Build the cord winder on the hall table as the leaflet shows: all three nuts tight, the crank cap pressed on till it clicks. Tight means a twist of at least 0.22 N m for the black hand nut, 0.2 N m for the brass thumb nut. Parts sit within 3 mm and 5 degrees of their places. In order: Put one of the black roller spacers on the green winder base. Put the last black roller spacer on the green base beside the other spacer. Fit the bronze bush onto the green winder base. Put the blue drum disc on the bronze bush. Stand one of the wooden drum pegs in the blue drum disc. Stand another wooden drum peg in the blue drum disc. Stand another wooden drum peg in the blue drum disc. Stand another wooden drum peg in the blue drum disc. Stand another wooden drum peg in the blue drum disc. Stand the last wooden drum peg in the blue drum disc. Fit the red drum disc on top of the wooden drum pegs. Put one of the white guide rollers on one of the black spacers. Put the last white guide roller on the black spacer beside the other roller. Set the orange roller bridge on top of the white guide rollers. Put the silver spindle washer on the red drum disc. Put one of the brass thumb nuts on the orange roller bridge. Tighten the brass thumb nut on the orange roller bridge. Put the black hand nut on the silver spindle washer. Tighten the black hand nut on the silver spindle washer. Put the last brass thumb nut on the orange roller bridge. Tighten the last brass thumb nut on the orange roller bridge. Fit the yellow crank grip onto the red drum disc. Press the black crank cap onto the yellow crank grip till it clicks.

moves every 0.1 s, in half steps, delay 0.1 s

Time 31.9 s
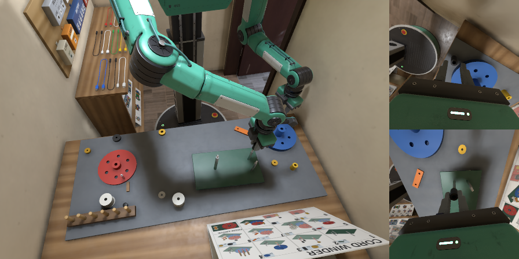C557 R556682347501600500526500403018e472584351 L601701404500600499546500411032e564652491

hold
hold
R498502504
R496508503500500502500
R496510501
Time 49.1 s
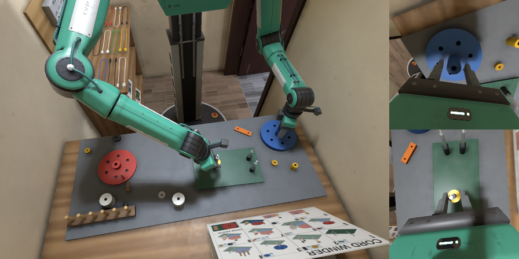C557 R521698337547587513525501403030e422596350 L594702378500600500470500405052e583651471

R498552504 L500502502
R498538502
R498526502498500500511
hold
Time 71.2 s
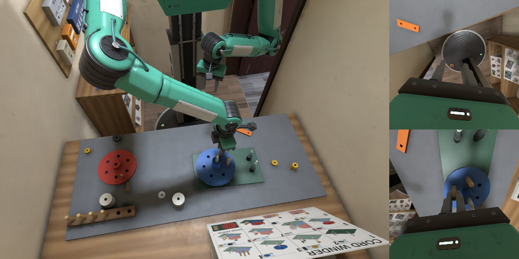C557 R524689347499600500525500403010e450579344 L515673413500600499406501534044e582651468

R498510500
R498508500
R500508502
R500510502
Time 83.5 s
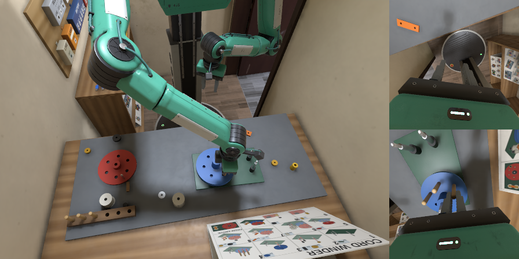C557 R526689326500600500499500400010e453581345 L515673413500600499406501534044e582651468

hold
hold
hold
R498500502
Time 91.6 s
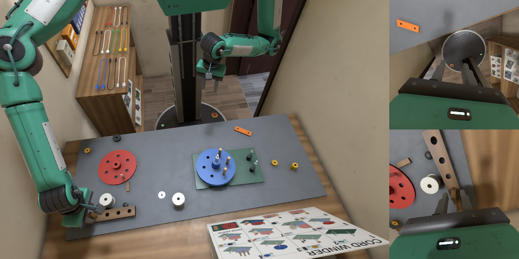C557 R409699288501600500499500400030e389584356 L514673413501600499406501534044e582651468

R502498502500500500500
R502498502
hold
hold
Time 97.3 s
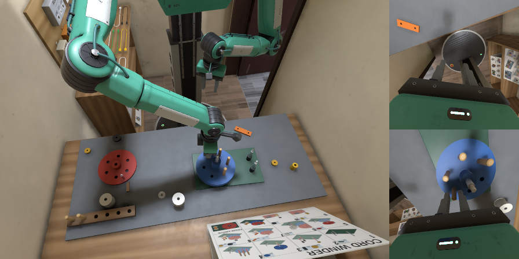C557 R512692346500600500499500400021e438581343 L515673413500600499406501534044e582651468

R489454495
R477458491
R456472478e458472495
R435490470500500500509e450478498
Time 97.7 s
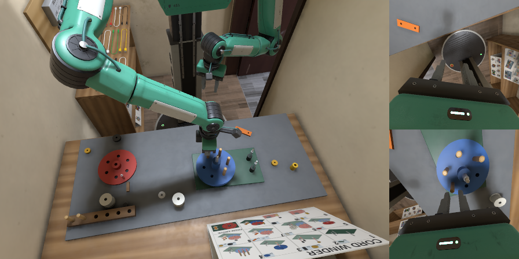C557 R508684344500600500499500400021e432575342 L515673413500600499406501534044e582651468

R418500460
R409504454
R403504452
R401504451
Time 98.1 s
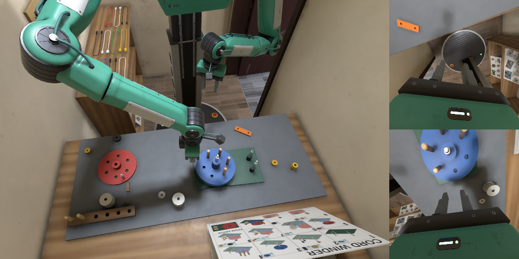C557 R491684335500600500499500400030e416572343 L514673413500600499406501534044e582651468

R403504452
R405506452
R403506452e430508526
R401504451e432512528
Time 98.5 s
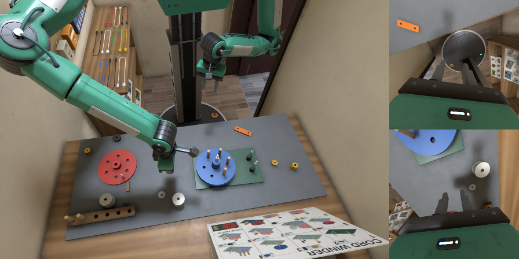C557 R471685324500600500499500400030e401571347 L514673413500600499406501534044e582651468

R401504451e442506525
R405504452e453500522
R405504452e459500521
R403504452e466502518
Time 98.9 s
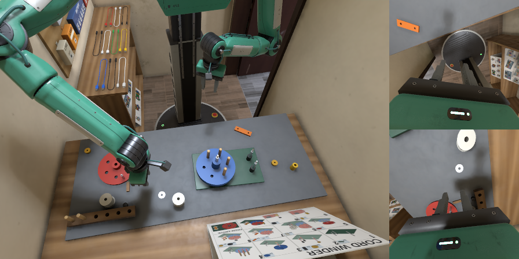C557 R450687313500600500499500400030e389572353 L514673413501600499406501534044e582651468

R407504452
R405504450
R405504452
R405504452
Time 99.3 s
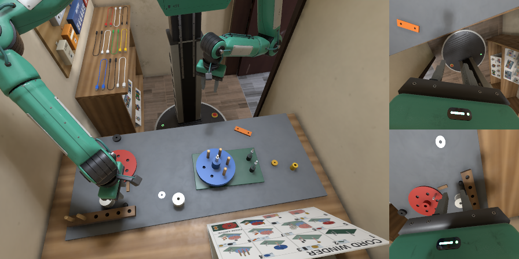C557 R430688302501600500499500400030e383573357 L514673413501600499406501534044e582651468

R403504452
R407504454
R419502458
R430502465
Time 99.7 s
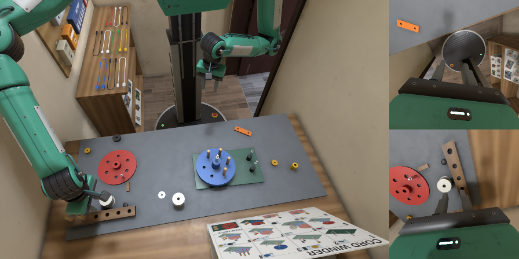C557 R409690292501600501499501400030e381577359 L514673413501600499406501534044e582651468

R447500473
R464500483
R481498492
hold
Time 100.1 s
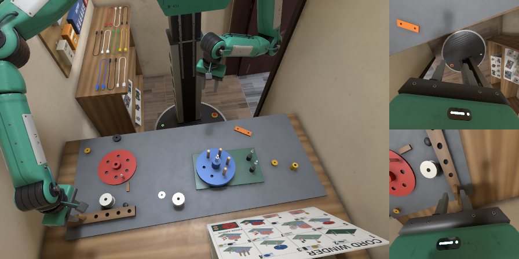C557 R399691286501600500499501400030e382580359 L514673413501600499406501534044e582651468

hold
hold
hold
hold
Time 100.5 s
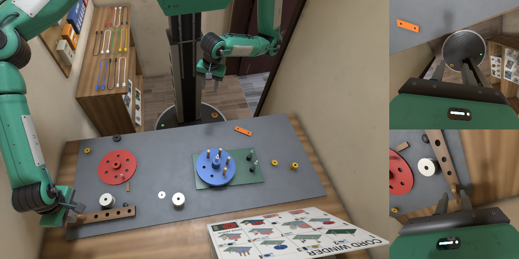C557 R399690286501600500499500400030e382580359 L514673413501600499406501534044e582651468

R504496502
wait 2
R501496504
hold
R502498502
R502508502
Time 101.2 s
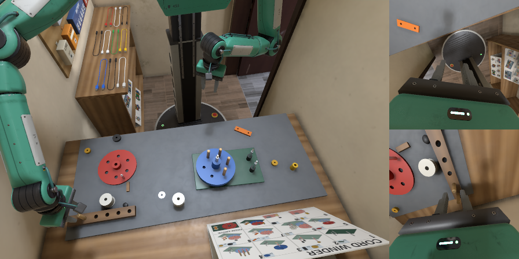C557 R399690286501600500499500400030e382580359 L514673413501600499406501534044e582651468

R504518502
R504528502
R502530502
R501528504
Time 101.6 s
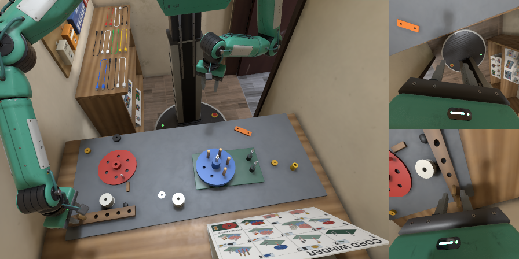C557 R399696286501600501499501400030e385584359 L514673413501600499406501534044e582651468

R500520502
hold
R502500502
hold
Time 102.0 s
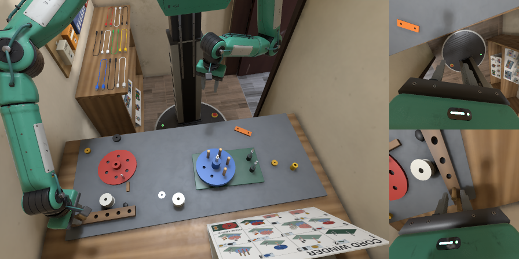C557 R399699286501600500499500400030e387587359 L514673413501600499406501534044e582651468

R502496502500500500470
R502496502
hold
hold
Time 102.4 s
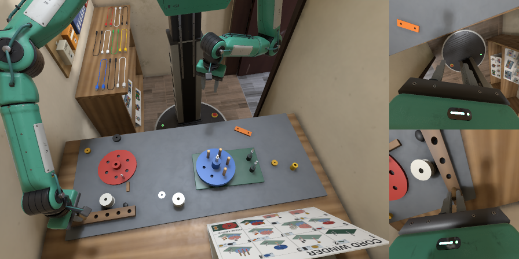C557 R399699286501600500499500400010e387587359 L514673413501600499406501534044e582651468

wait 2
R502478502e499480496
R504460502e488466497
R513446506e478464501
R529448514e478462501
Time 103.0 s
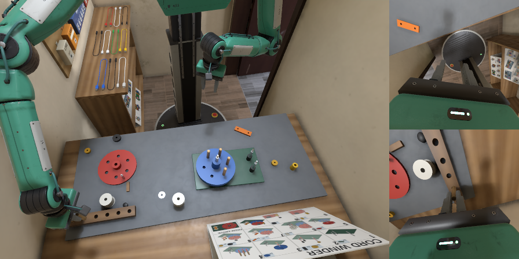C557 R400694286501600500499500400010e384581359 L514673413501600499406501534044e583651468

R556458521
R579472528
R599482534
R606486537
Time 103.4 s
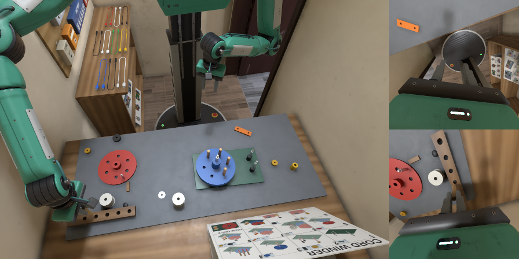C557 R412687291500600500499500400010e383574357 L514673413501600499406501534044e583651468

R610492538
R608496540
R610496540e543496475
R608496538e550496474
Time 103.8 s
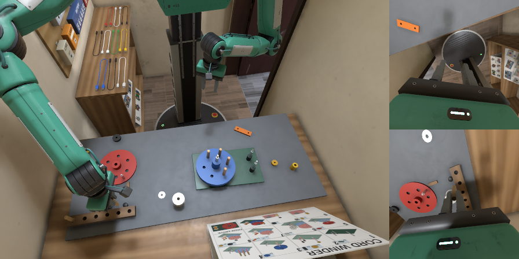C557 R435686298500600500499500400010e389572353 L514673413501600499406501534044e582651468

R610496538e554500474
R610498540e558506475
R608496538e561506475
R610496538
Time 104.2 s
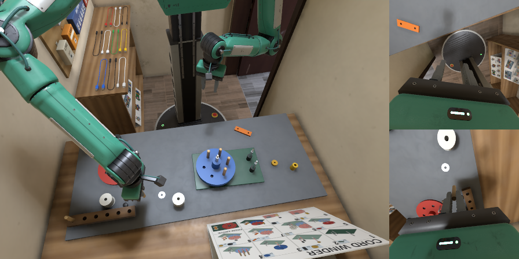C557 R458686306500600500499500400010e401572348 L514673413501600499406501534044e582651468

R608496538
R610496540
R608496538
R610496538
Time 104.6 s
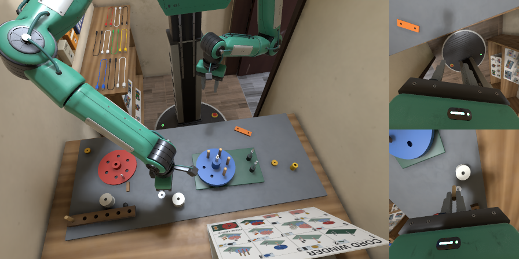C557 R481685314500600500499500400010e415575344 L514673413501600499406501534044e582651468

R608498538e586514488
R604498537e586510492
R597500534
R583502530
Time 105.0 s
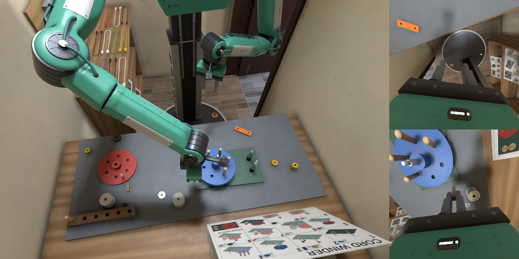C557 R503685321500600500499500400010e432577342 L514673413500600499406501534044e582651468

R562506524
R542506515
R521504509
hold
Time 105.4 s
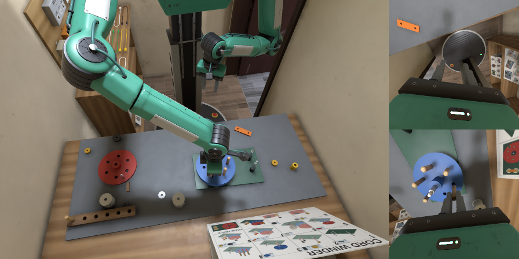C557 R515687325500600500499500400010e441580343 L515673413500600499406501534044e582651468

hold
hold
hold
hold
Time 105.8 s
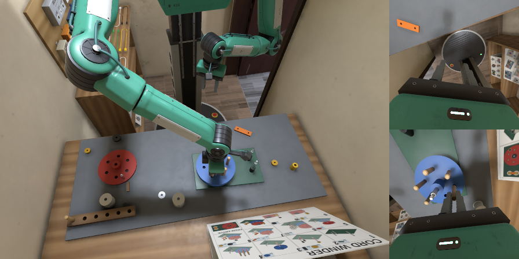C557 R515687325500600500499500400010e441580343 L515673413500600499406501534044e582651468

R496500501
hold
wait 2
R500500502
R500502502
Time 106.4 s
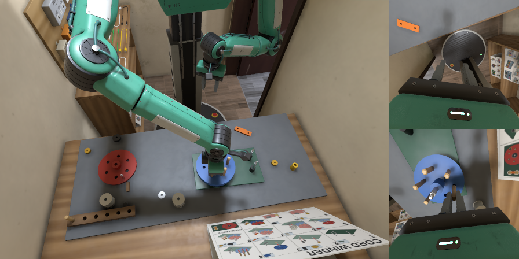C557 R515687325500600500499500400010e440580343 L515673413500600499406501534044e583651468

R500506502
R500508502
R500510502
R500510502
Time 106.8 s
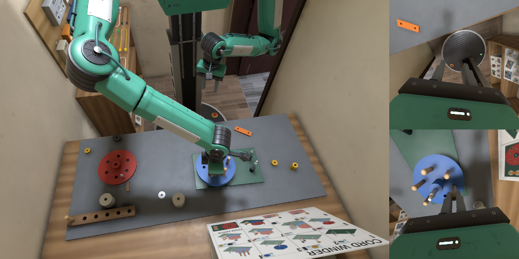C557 R515689325500600500499500400010e441581344 L515673413500600499406501534044e583651468

R500510502
R500510502
R500510502
R500508502500500498511
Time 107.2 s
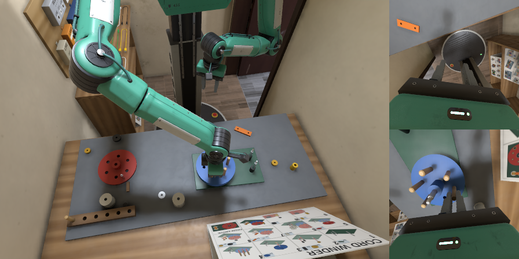C557 R515691325500600500499500400010e442583344 L515673413500600499406501534044e582651468

R500504502
R500500502500500500500
R500498502
hold
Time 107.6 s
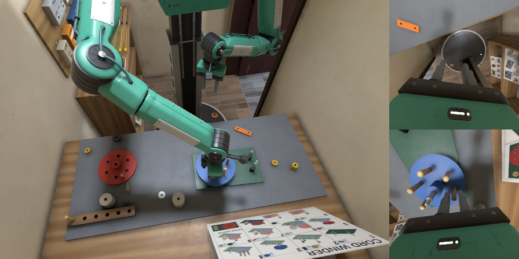C557 R515693325500600500499500400021e442584344 L514673413500600499406501534044e582651468

hold
R500480502
R498460502
R496442500
